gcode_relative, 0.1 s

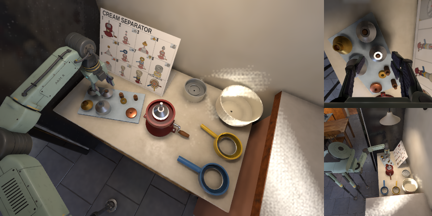R 650 419 83, 0 0 -100, 100 0 0, 69. Base. Camera 473 -26 690, 38 23 -90, 58 -81 4

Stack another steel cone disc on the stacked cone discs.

G91 G1 X-0.1 Y-0.4 Z-9.9
